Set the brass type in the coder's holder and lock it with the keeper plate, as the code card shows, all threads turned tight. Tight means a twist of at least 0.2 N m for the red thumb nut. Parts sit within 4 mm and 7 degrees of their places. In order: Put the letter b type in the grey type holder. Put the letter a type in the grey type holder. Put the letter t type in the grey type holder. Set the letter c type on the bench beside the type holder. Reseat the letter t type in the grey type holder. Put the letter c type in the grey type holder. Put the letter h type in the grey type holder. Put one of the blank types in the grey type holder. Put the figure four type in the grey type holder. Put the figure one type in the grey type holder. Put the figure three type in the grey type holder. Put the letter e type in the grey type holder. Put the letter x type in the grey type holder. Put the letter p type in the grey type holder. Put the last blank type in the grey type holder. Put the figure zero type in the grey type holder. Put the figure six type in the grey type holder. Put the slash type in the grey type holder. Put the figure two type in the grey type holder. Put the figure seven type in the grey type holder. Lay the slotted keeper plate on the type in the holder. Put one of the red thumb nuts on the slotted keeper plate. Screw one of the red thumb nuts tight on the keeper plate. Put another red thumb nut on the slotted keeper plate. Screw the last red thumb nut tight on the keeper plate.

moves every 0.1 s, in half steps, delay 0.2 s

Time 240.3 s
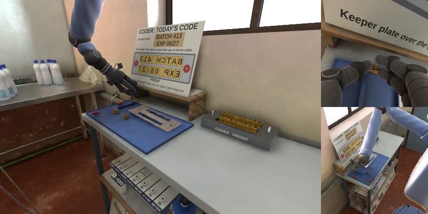C521 R462559455560574530571467438007t500484676i515510676m485516678e468415389

R586498395498514499500
R587498397498514499500
R587498397498516499500
R587498397500516500500e562492421
R584496398500516500500e560490417
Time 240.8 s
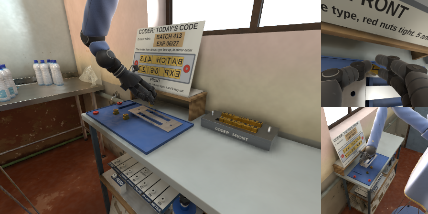C521 R487559427563574523564468430007t500484676i515510676m485516678e486410371

R587494397498516499500e559492412
R585496396497516500500e559498405
R587498397498514499500e558500399
R586498399500514500500e555500394
R579498404498512499500e550502398
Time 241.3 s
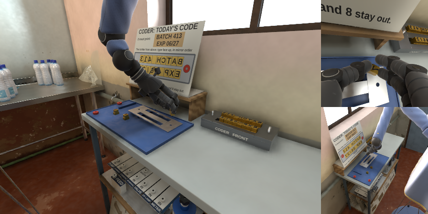C521 R511559400565575514553468422007t500484676i515510676m485516678e502407348

R568504416498512499500e545514407
R546526444e551552426
R524544470500506500500e549576454
R509544491e540580472
R500532497e531570478
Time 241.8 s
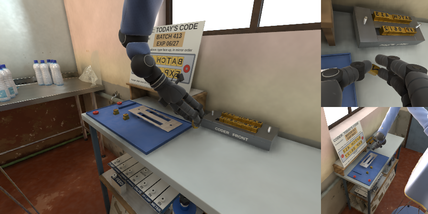C521 R529563379566575508546468417007t500484676i515510676m485516678e515411323

R496516499e518548489
Re509520491
hold
hold
Rt500504499m500493498
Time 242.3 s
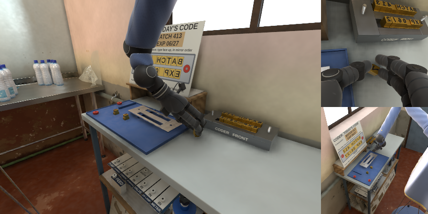C521 R530569378566575507545467417007t500484676i515510676m485516678e522424319

Rt500501499m500498499
Rt500499500i500501500m500501500
Rt500498500i500502500m500502500
Rt500498500i500503500m500502500
hold
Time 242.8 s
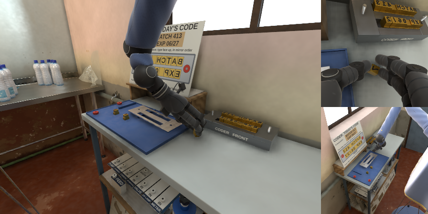C521 R530569378566574507545467417009t500482676i515511676m485518679e522424319

Rm500501500
Ri500503501m500501500
R497494500t500499501i500505502
R496472499i500505502
R490450493500502500500t500498501i500504502
R474444478500508500500t500499500i500503501
R459456465499516502500
